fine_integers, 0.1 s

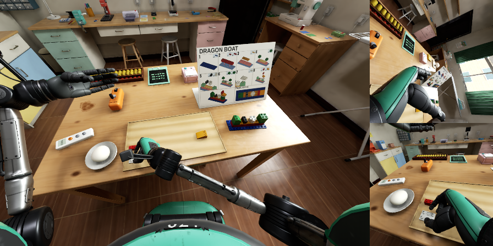R 342 182 48, -8 64 -77, 99 11 -1, 12, tips 15 27 124, 15 66 125, 6 43 75, -10 40 66, -21 39 60. L 497 240 299, 0 -99 13, -93 5 37, 96, tips 15 12 123, 21 -106 124, 4 -106 125, -13 -107 122, -28 -104 102. Base. Head -2 44. Camera 142 -3 512, 61 -2 -79, -3 -100 0
34157,18158,4770,-17053,-18950,-6066,1219,1493,2734,12431,1509,6571,12510,614,4334,7477,-1004,4013,6586,-2130,3914,5963,49747,23957,29942,12551,-8518,9630,9600,1504,1198,12309,2112,-10565,12424,398,-10618,12530,-1256,-10691,12154,-2813,-10438,10221,0,0,0,-329,7743

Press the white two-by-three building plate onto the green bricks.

34205,18914,4285,-17056,-19011,-6145,1243,1498,2721,12433,1476,6624,12514,606,4323,7475,-997,4015,6583,-2122,3917,5963,49747,23950,29942,12547,-8515,9633,9600,1503,1195,12310,2112,-10563,12425,398,-10616,12531,-1257,-10692,12153,-2813,-10437,10222,0,-1,-1,-334,7741
